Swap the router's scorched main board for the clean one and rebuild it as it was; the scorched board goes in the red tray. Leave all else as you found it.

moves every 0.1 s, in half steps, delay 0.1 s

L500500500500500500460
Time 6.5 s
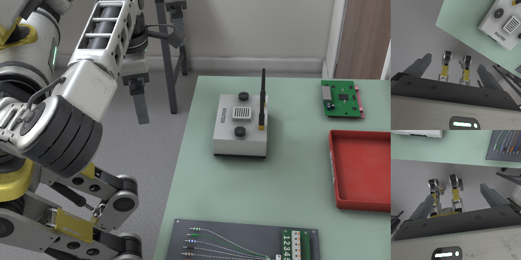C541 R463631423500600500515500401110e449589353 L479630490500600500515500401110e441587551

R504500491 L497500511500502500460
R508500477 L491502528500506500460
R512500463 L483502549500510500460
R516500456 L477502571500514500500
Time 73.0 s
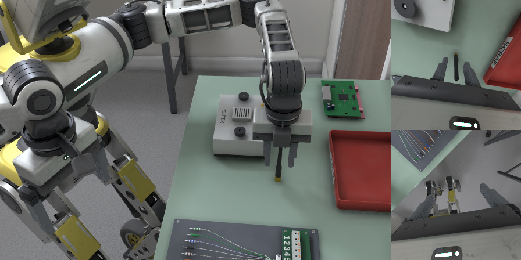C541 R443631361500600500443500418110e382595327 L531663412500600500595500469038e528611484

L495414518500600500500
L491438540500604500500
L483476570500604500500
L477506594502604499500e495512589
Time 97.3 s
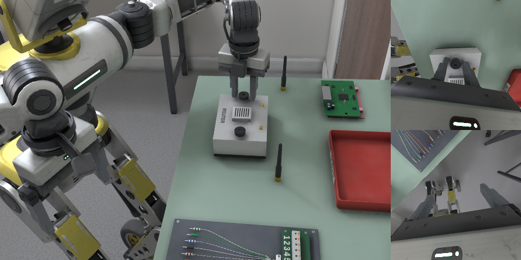C541 R443631361500600500443500418110e382595327 L517665468500600501581500442036e509621538

Re500500500 L500500500500606500500e497494503
L500500500500606500500
L500500500500604500500
L500500500500604500500
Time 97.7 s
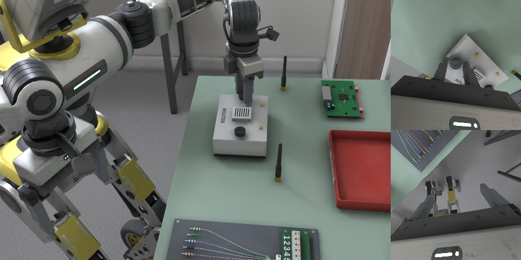C541 R443631361500600500443500418110e382595327 L517665468500600500514500401036e509621538

L500500500500606500500
L500500500500606500500
L500500500500606500500
L500500500500582500500
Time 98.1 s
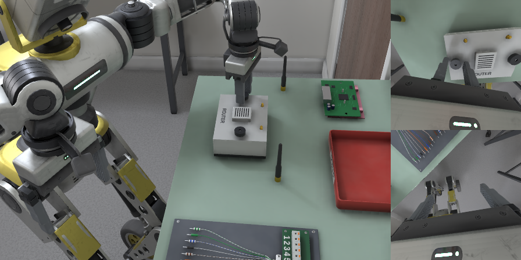C541 R443631361500600500443500418110e382595327 L517665467500600500439500421036e509621538

L500500500500538500500
L500500500500510500500
hold
hold
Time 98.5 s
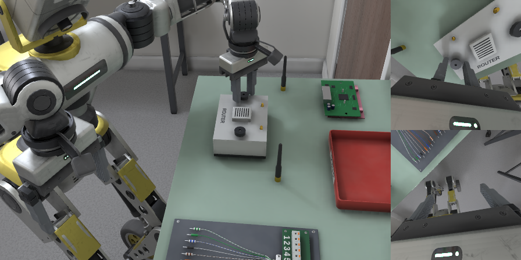C541 R443631361500600500443500418110e382595327 L517665468500600500419500441036e509621538

L500500500500498500484
hold
hold
hold
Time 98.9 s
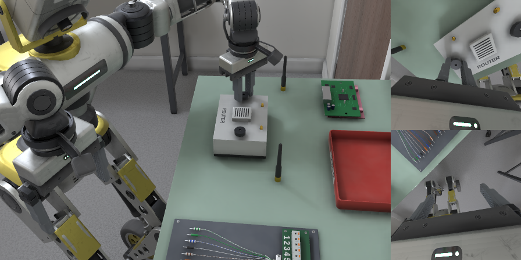C541 R443631361500600500443500418110e382595327 L517665468500600500420500440025e509621538

L500500500500476500500
L500500500500434500492
L500500500500404500500
L500500500500396500500
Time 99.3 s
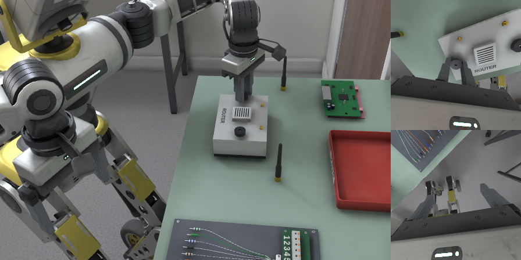C541 R443631361500600500443500418110e382595327 L517665468500600500443500418025e509622538

Re500500500 L500498500500394500500e500492500
L500498500500394500500
L500498500500394500500
L500498500500394500500
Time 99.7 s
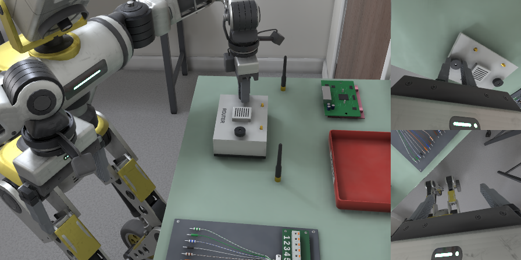C541 R443631361500600500443500418110e382595327 L517665468500600500520500402025e509621538

L500498500500394500500
L500498500500394500500
L500498500500394500500
L500498500500394500500
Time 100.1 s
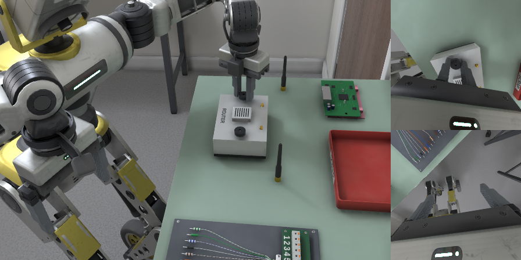C541 R443631361500600500443500418110e382595327 L517665468500600500585500447025e509621538

L500498500500394500500
L500498500500394500500
L500498500500394500500
L500498500500394500500e498494501
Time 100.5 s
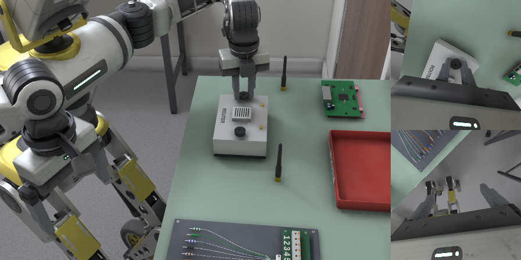C541 R443631361500600500443500418110e382595327 L517665468500600500594500534025e509621538

L500498500500394500500
L500498500500396500500
L500498500500396500500
L500498500500394500500
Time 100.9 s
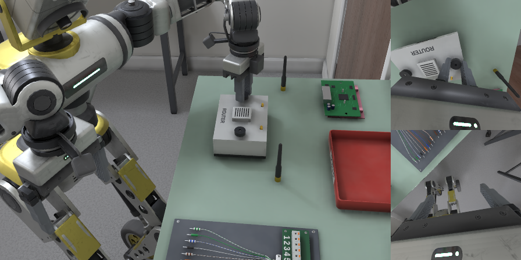C541 R443631361500600500443500418110e382594327 L517665468500600500550500586025e509621538

L500498500500394500500
L500498500500394500500
L500498500500394500500
L500498500500394500500
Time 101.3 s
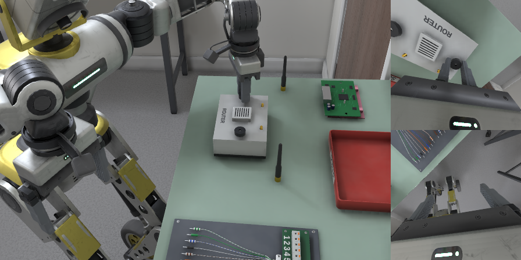C541 R443631361500600500443500418110e382594327 L517665468500600500472500596025e509621538

L500498500500394500500
Re501500502 L500498500500394500500e498492501
L500498500500418500500
L500498500500460500500
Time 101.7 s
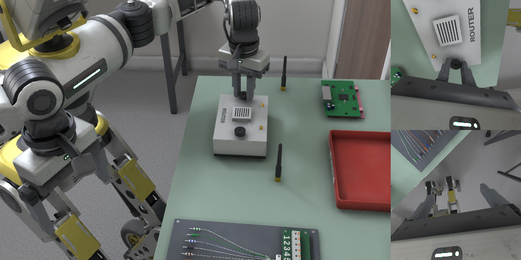C541 R443631361500600500443500418110e381594327 L517665468500600500410500544025e508620539

hold
hold
L500498500500500500510
hold
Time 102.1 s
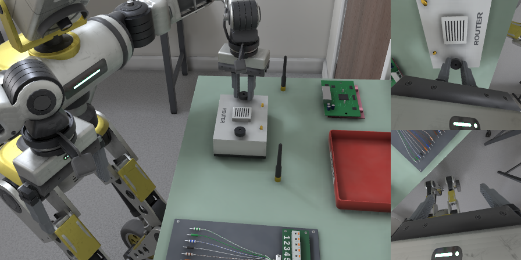C541 R443631361500600500443500418110e381594327 L517665468500600500408500539035e508620539

L500500500500508500500
L500500500500546500500
L500500500500586500500
L500500500500602500500
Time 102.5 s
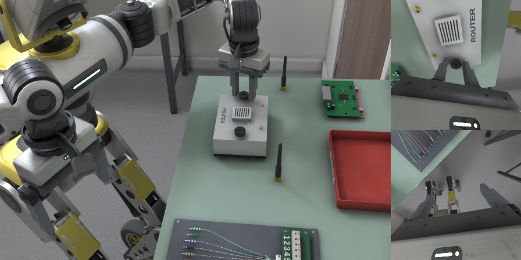C541 R443631361500600500443500418110e381594327 L517665468500600500427500568035e508620538

L500500500500604500500
L500500500500606500500
L500502500500606500500
L500500500499606498500
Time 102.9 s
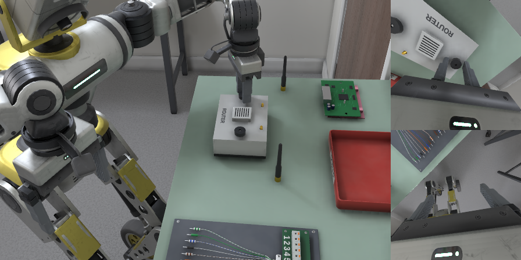C541 R443631361500600500443500418110e381594327 L517665468499600500488500599035e509621538

L500500500499606498500
L500500500500606500500
L500500500500606500500
L500500500500606500500
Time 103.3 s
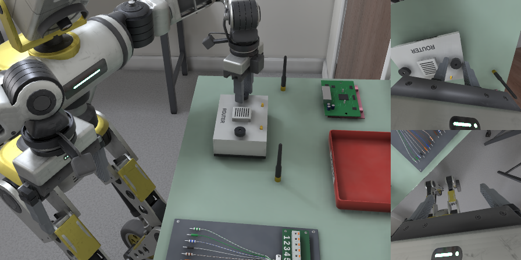C541 R443631361500600500443500418110e381594327 L517665467500600500563500577035e509621538

Re501500502 L500502500500606500500e500494500
L500500500500604500500
L500498500500604500500
L500500500500606500500
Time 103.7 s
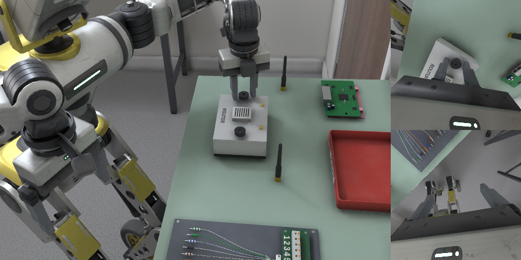C541 R443631361500600500443500418110e381594327 L517665468500600500600500499035e509621538

L500502500500606500500
L500500500500606500500
L500500500500606500500
L500500500500606500500
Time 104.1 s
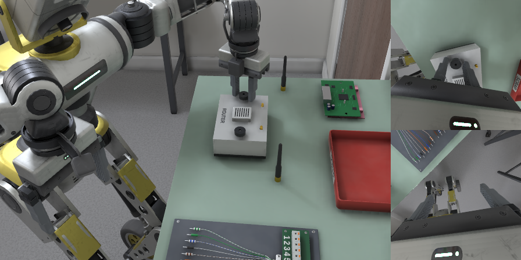C541 R443631361500600500443500418110e381594327 L517665468500600500568500427035e509621538

L500500500500606500500
L500500500500606500500
L500500500500606500500e498496501
L500500500500604500500
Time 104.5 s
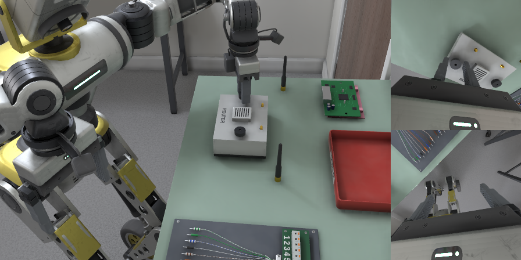C541 R443631361500600500443500418110e381594327 L517665467500600500504500400035e509622538

L500502500500604500500
L500502500499606498500
L500500500499600498500
L500498500500562500500
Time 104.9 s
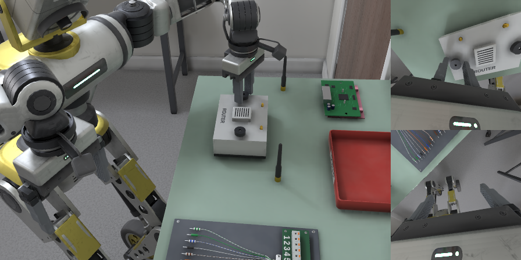C541 R443631361500600500443500418110e381594327 L517665468500600500425500434035e508621539

hold
hold
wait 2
L500502500
hold
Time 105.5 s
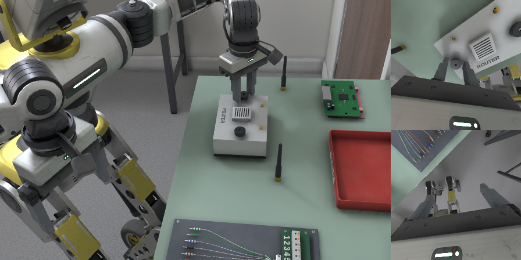C541 R443631361500600500443500418110e381594327 L517665468500600500420500441035e508621538

L500502500
hold
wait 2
L500500500500500500485
hold
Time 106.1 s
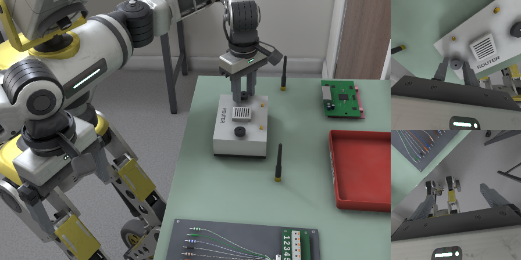C541 R443631361500600500443500418110e381594327 L517665467500600500420500440035e508621538

hold
L500500500500500500494
L500500500500476500500
L500500500500434500500
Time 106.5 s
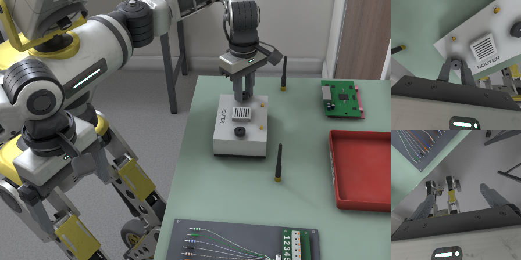C541 R443631361500600500443500418110e381594327 L517665468500600500421500438024e508621538

L500500500500404500500
L500500500500396500500
Re501500502 L500500500500396500500e500494500
L500500500500394500500
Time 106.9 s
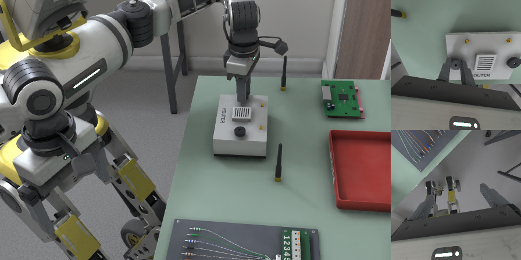C541 R443631361500600500443500418110e381594327 L517665468500600500480500402023e509621538

L500500500500394500500
L500500500500394500500
L500500500500394500500
L499500498500394500500
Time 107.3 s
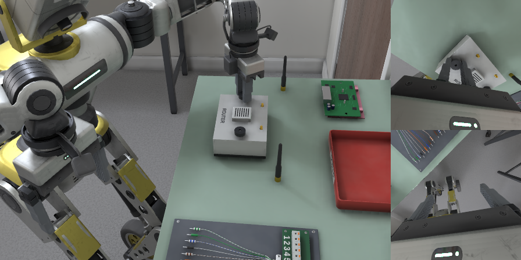C541 R443631361500600500443500418110e381594327 L517665468500600500548500412023e509621538

L499500498500394500500
L499500498498394501500
L499500498498394501500
L499498498500394500500
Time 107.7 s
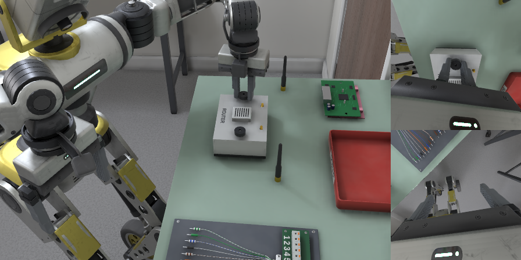C541 R443631361500600500443500418110e381594327 L517665468500600500599500484023e509621538

Re498500501 L499498498500394500500e500492500
L499498498500394500500
L501498498500394500500
L501498498498394501500
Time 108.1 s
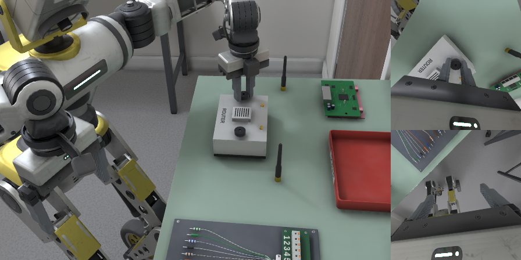C541 R443631361500600500443500418110e381594328 L517665468500600501580500560023e509621538

L501498498498394501500
L502498499500394500500
L502498499500394500500
L502498499499394498500
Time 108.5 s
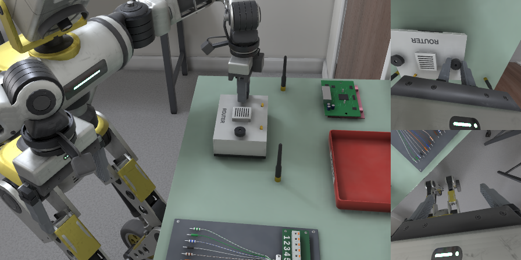C541 R443631361500600500443500418110e381594328 L517665468499600500512500599023e509621538

L502498499499394498500
L502498499500394500500
L500500500500394500500
L500500500500394500500
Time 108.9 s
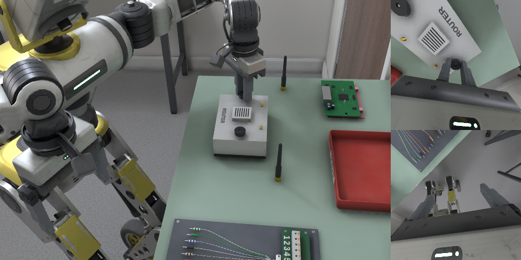C541 R443631361500600500443500418110e381594328 L517665468500600500445500583023e509621538

L500498500500420500500
L500494500500462500500e498492501
Re503506497 L500494500
hold
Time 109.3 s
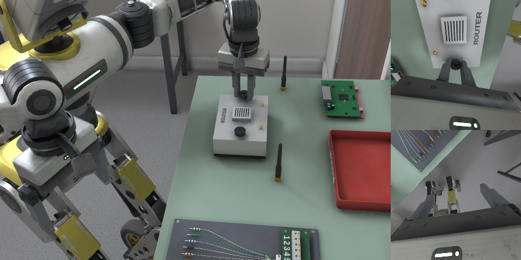C541 R443631361500600500443500418110e381594327 L517664467500600500408500540023e509620538

hold
hold
hold
L500488500500520500500
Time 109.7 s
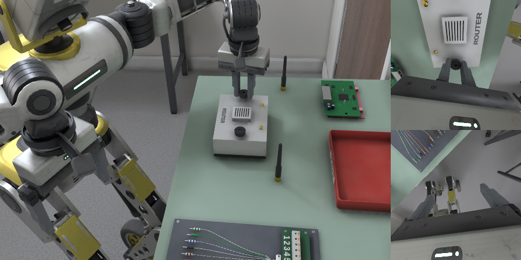C541 R443631361500600500443500418110e382595327 L517664468500600500408500540023e509621538

L503474497500544500500
L514472490500570500500e511488486
L524478483500590500500e517490478
L538494472500600500500e523496472
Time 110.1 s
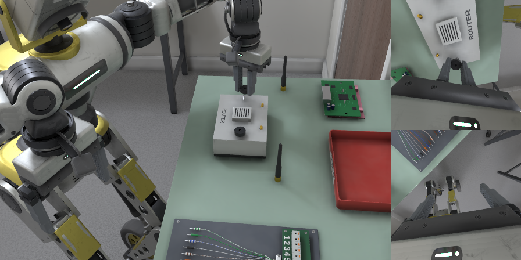C541 R443631361500600500443500418110e382594327 L519660466500600500425500567023e510620537

L548510465500602500500
L555518461499604498500
L555520461499604498500
L555520459499604498500
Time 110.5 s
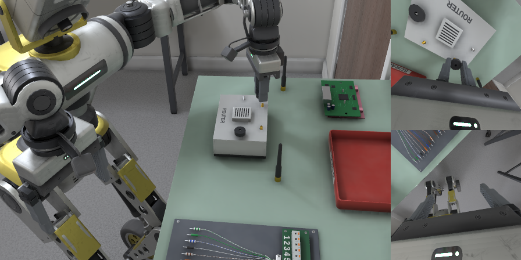C541 R443631361500600500443500418110e382595327 L530661458499600500503500600023e517620527

L553520460499606498500
L550524465499606498500e522504460
L543530469500604500500e517504466
L529544479500602500500e509510481
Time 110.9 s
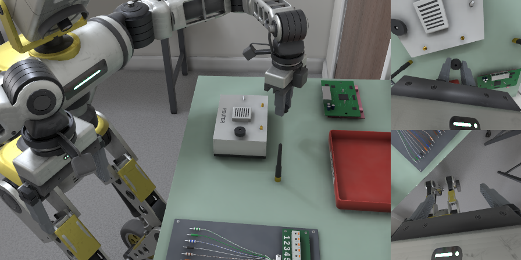C541 R443631361500600500443500418110e382595327 L541666450500600500574500568023e522622517

L516552489499598498500
L507548496498582499500
L502538499500562500500
L500526500500536500500
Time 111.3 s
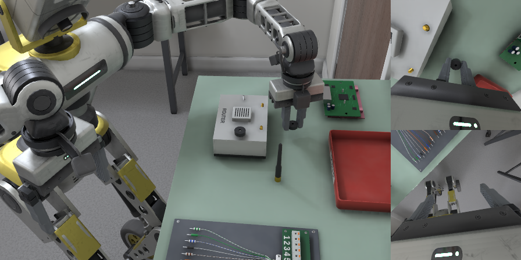C541 R443631361500600500443500418110e382595327 L545677448500600500600500507023e523625516

L500518500500516500500
L500512500
L500506500
hold
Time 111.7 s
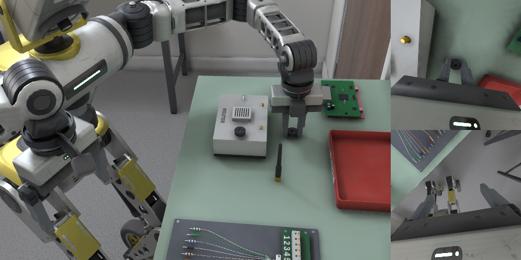C541 R443631361500600500443500418110e382595327 L545680447500600500600500495023e523626516

hold
L500500500500500500515
hold
hold
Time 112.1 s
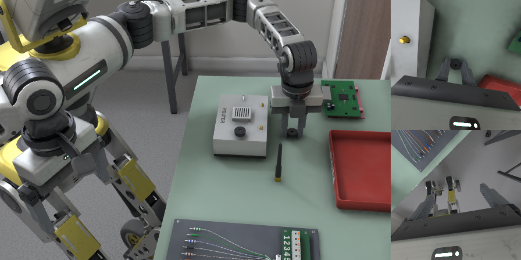C541 R443631361500600500443500418110e382595327 L545680448500600500600500495038e523626516

hold
L498492501500510500500
L498478501500530500500
L500460500500554500500
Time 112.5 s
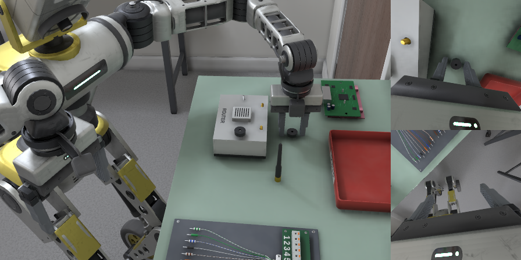C541 R443631361500600500443500418110e382595327 L544678448500600500599500485038e523625516

L502444499500576500500
L498436499500592500500
L491436496500600500500
L479448492500600500500e502478493
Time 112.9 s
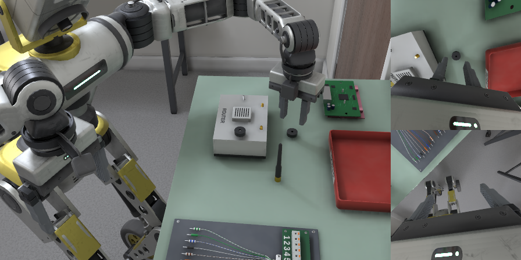C541 R443631361500600500443500418110e382595327 L544665447500600500569500427038e523622515

L462464484500600500500
L448480478500602500500
L439492476502602499500
L432496474502600499500
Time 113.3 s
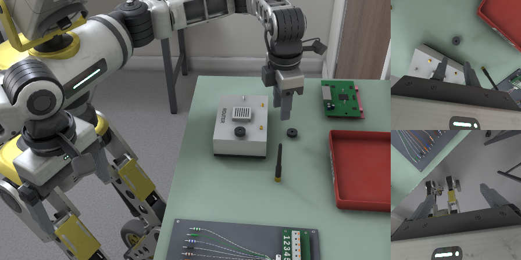C541 R443631361500600500443500418110e382594327 L535660444500600500508500400038e524619514

L431496472501600502500
L434496473501598502500e508496477
L435498475500596500500e508496471
L446500478500584500500e507498475
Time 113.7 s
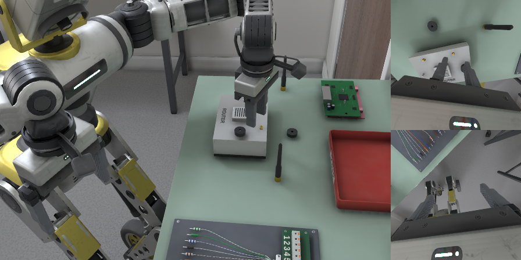C541 R443631361500600500443500418110e382595327 L520659438501600500437501422038e525619509

L462506484501566502500
L479508492501546502500
L491508496500526500500
L498508499500514500500
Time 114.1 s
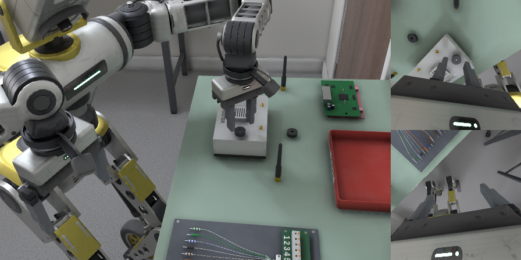C541 R443631361500600500443500418110e382595327 L512660435500600500409501459038e527620504

L500506500500508500500
L500504500500504500500
hold
hold
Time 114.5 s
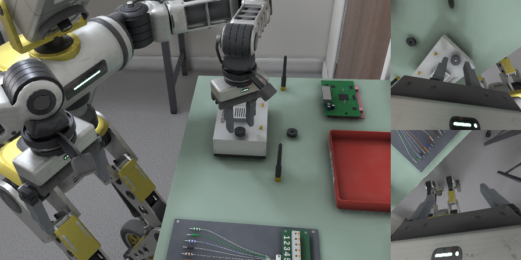C541 R443631361500600500443500418110e382595327 L512661435500600500407500463038e527620504

hold
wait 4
L500502500500508500500
L500504500500516500500
L500506500498524501500
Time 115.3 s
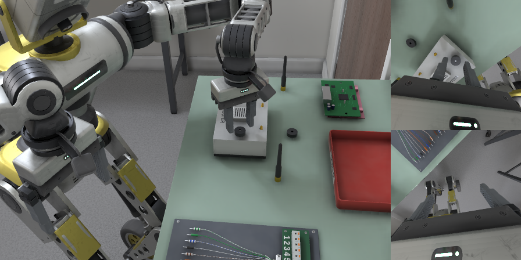C541 R443631361500600500443500418110e382595327 L512662435500600500405500469038e527621504

L501506502498530501500
L501508502500526500500
L502510499500520500500
L499516498
